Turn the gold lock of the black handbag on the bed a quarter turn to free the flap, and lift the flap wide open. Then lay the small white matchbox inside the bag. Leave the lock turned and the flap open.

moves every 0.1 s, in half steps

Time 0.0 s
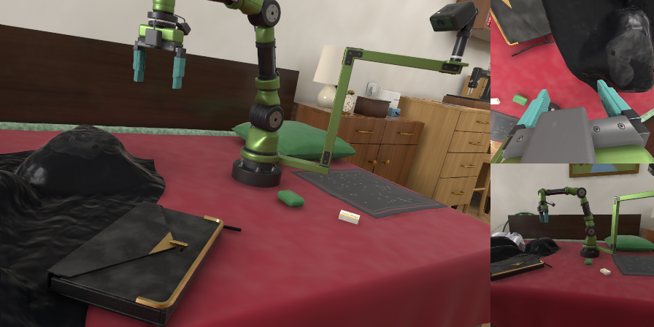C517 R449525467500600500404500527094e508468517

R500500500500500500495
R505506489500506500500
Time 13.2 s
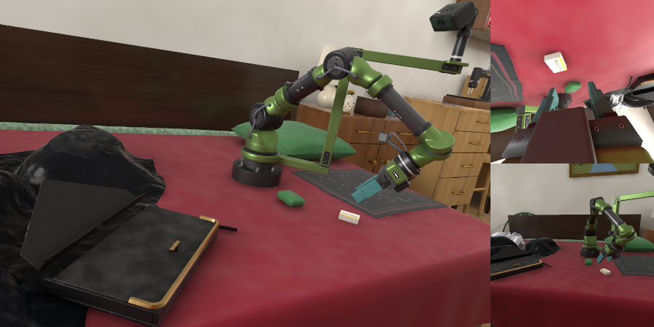C517 R589578465441576526457498410060e564496483

R538526512504496499500e519534486
R520514504
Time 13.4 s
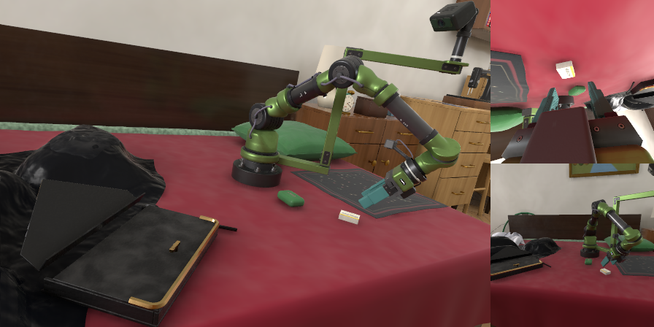C517 R594581467441576527459500409060e567500482

hold
hold
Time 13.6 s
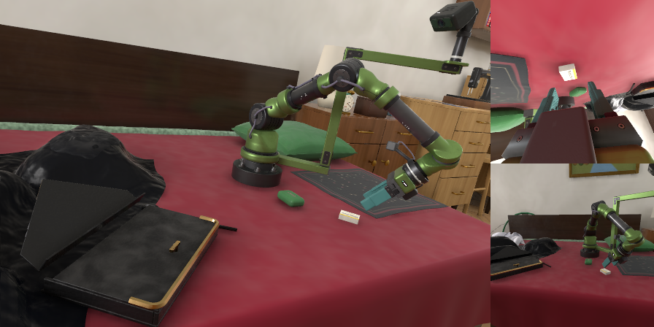C517 R595581467441576527459500409060e567501482

hold
hold
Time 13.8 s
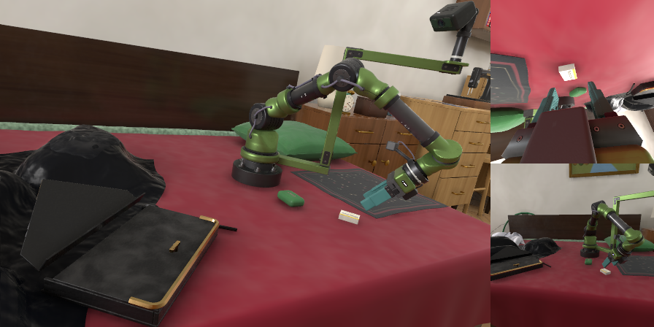C517 R595581467441576527459500409060e567501482

R495514505500500498497
R490530510500498498500
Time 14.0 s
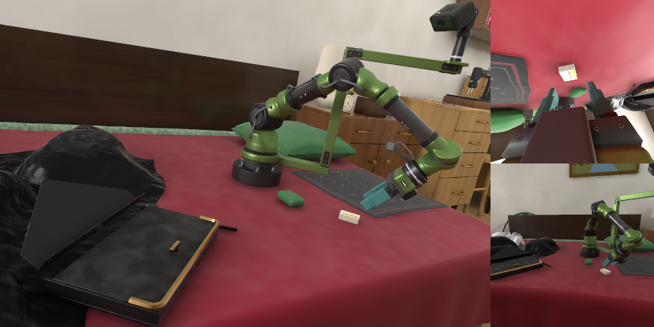C517 R594582467442577527459500409060e566501481

R489538512
R491540512
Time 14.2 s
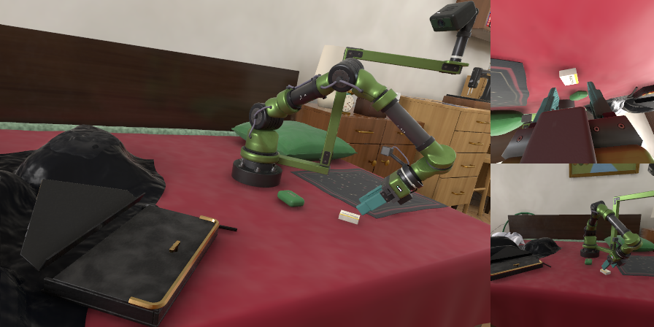C517 R593587468441577526459500409057e566502481

R492534508500500500497
R492526507
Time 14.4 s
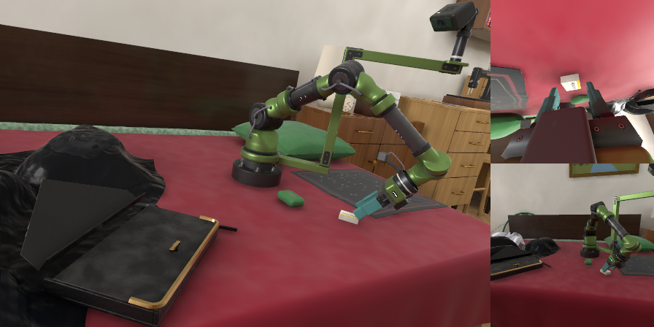C517 R592591469441577526459500409054e567503480

R493522505500500500497
R496520501
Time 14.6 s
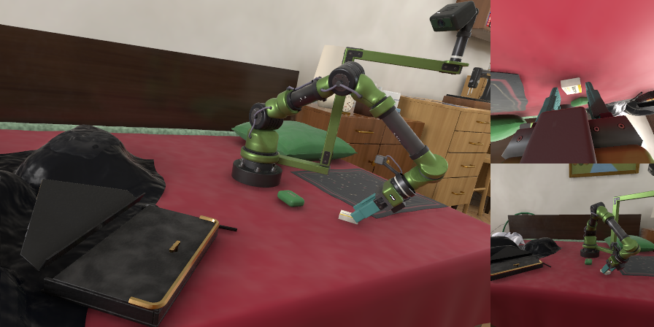C517 R591593470441577526459500409051e567504479

R498512500500500500497
hold
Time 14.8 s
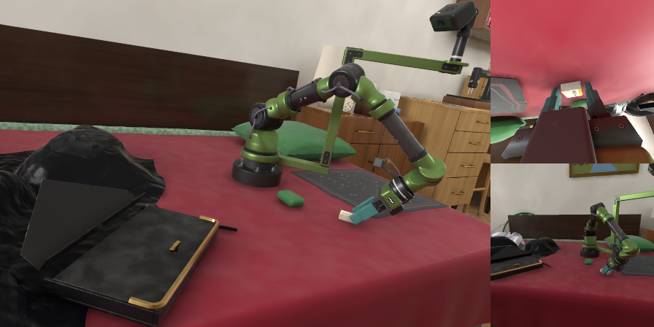C517 R591595470441577526459500409048e567504479

R500500500500500500497
hold
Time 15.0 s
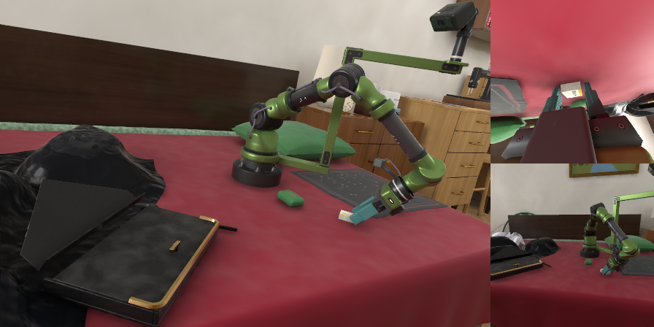C517 R591595470441577526459500409045e567504479

R500500500500500500497
hold
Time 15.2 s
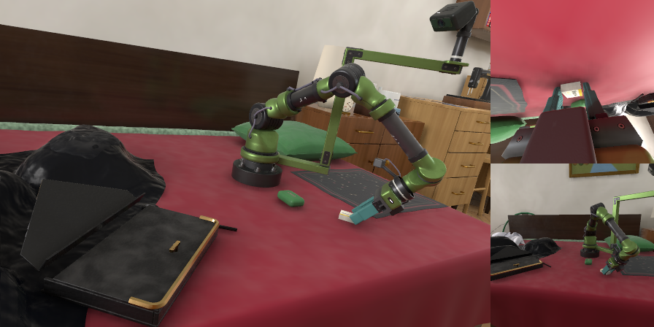C517 R591595470441577526459500409042e567504479

R500500500500500500497
hold
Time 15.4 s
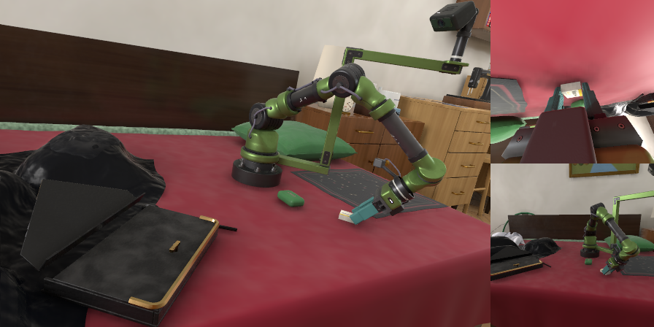C517 R591595470441577526459500409039e567504479

R500500500500500500497
hold
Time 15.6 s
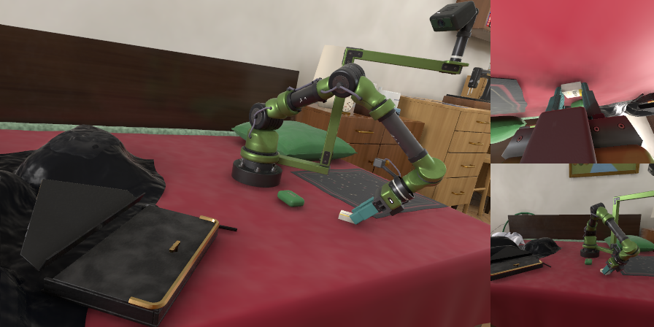C517 R591595470441577526459500409036e567504479

R500500500500500500497
hold
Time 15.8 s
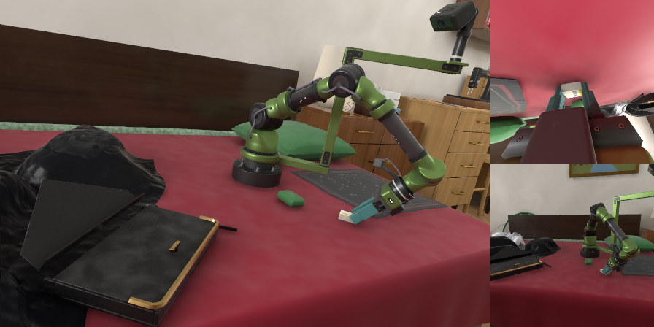C517 R591595470441577526459500409036e567504479

hold
R498496500498500500500
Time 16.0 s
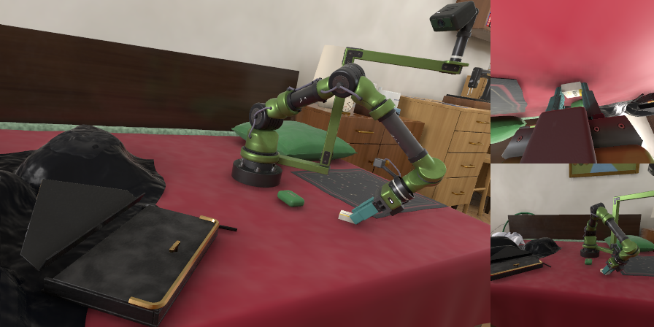C517 R591595470441577526459500409035e567504479

R496478499494504499500
R490458498490508498500
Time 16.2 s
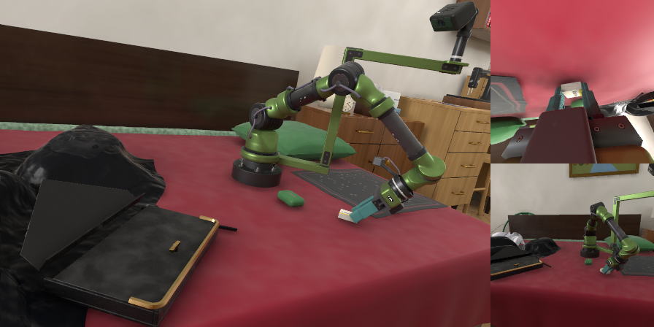C517 R590593470442577526458499409035e566502480

R474448496486518497500
R456450497481528494500
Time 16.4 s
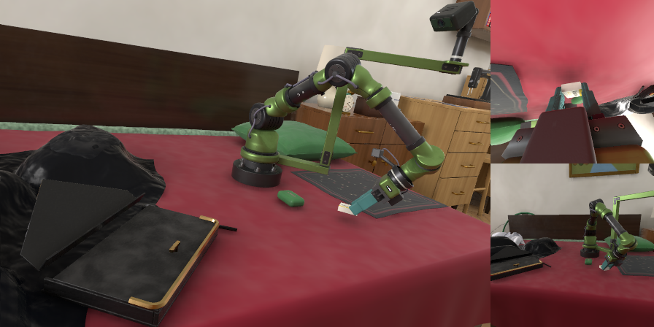C517 R589588470443579525455496411035e562497481

R433468496473544490500
R413486495470558487500
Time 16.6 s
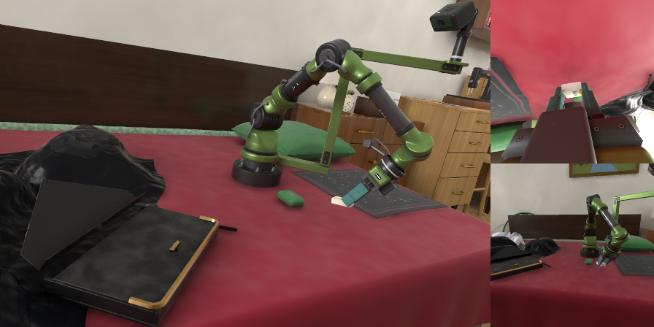C517 R581583469452584525439488421035e554489484

R401496493468564485500
R397498492469564483500
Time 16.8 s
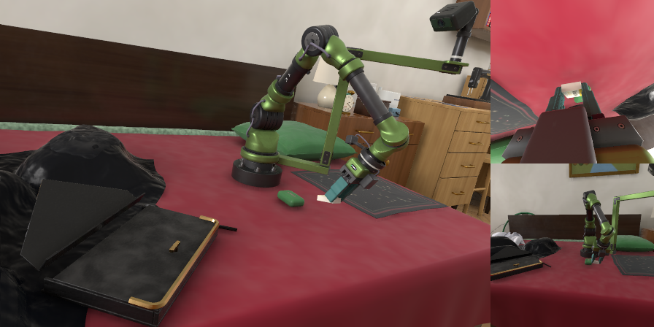C517 R570583468463589525422484440035e544481489

R398500490469562483500
R398500488468562485500
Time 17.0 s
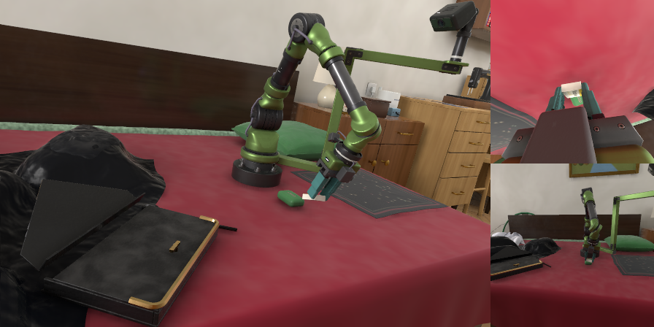C517 R559583467475594521409484462035e535475496

R396498488468564485500
R394496487467564485500
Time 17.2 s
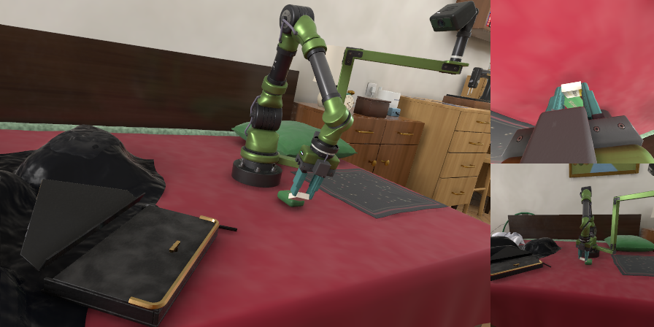C517 R547582466485598515402487488035e529470504

R395496485467562485500
R395496485468562485500
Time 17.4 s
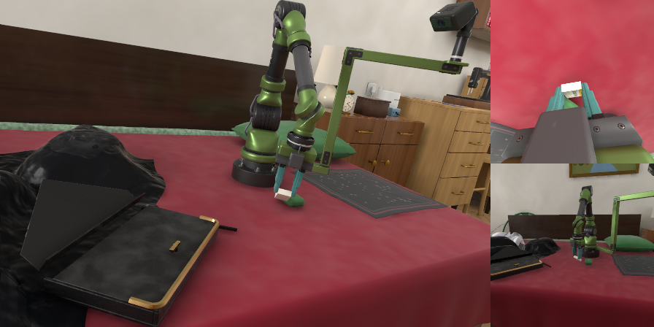C517 R536582464494600505401493513035e525468513

R393496485468562485500
R393498483471562483500
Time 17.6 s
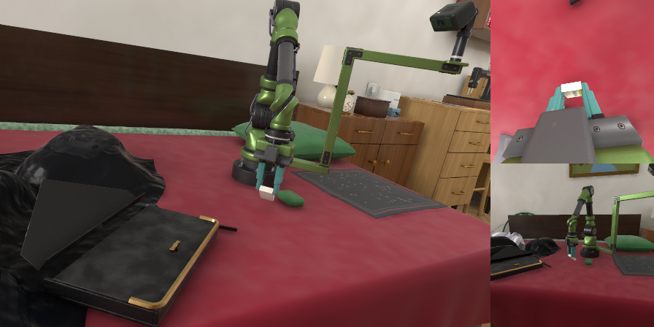C517 R524582463500600493407502537035e523466519

R397500486483562476500
R399500486495560466500
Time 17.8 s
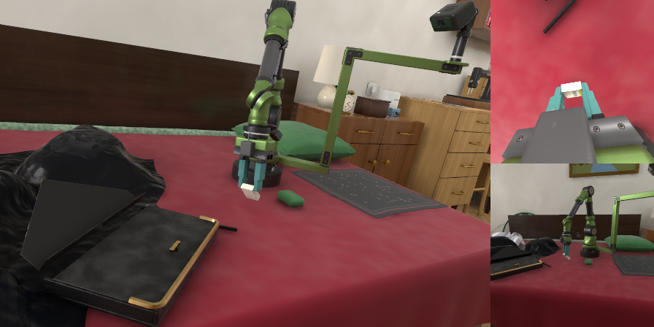C517 R512582461506599485419514557035e521466520

R401502487505558460500
R403502485507558459500
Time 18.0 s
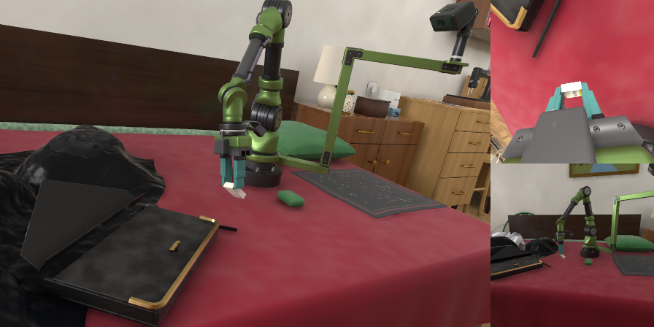C517 R501582460518597484437524574035e516468514

R403502485507558457500
R403502483507558457500
